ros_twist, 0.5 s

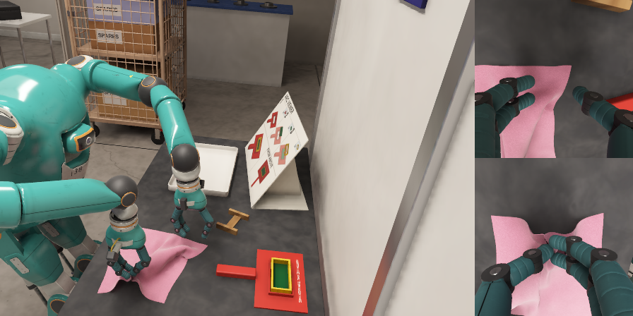R 409 -337 58, 0 1 -100, -100 0 0, 0, tips 0 -9 144, 12 3 145, -12 3 145. L 535 -168 55, 12 -4 -99, 95 -27 12, 44, tips 0 31 146, 12 -30 146, -12 -30 147. Base. Camera 688 -982 773, -5 87 -50, 99 10 6

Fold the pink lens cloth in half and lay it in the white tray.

right_twist: {linear: {x: 0.000, y: 0.000, z: 0.000}, angular: {x: 0.00, y: 0.00, z: 0.00}}
right_gripper: {position: 0.000}
right_thumb: {thumb_x: 0.000, thumb_y: 0.000, thumb_z: 0.000}
right_index: {index_x: 0.000, index_y: 0.000, index_z: 0.000}
right_middle: {middle_x: 0.000, middle_y: 0.000, middle_z: 0.000}
left_twist: {linear: {x: -0.150, y: 0.026, z: 0.040}, angular: {x: 0.05, y: 0.21, z: 0.14}}
left_gripper: {position: 0.046}
left_thumb: {thumb_x: 0.000, thumb_y: 0.000, thumb_z: 0.000}
left_index: {index_x: 0.000, index_y: 0.000, index_z: 0.000}
left_middle: {middle_x: 0.000, middle_y: 0.000, middle_z: 0.000}
cmd_vel: {linear: {x: 0.000, y: 0.000}, angular: {z: 0.000}}
